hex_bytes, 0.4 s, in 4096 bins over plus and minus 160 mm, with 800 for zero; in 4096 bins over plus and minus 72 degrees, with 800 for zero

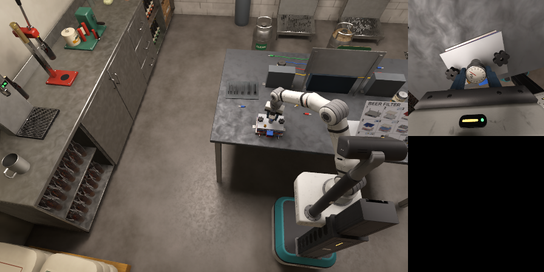R 362 1360 972, 0 100 0, 91 0 -41, 45. Base. Camera 1493, -5 85 53, 100 6 0

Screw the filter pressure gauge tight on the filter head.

8008008008037FDD14A5F800800800
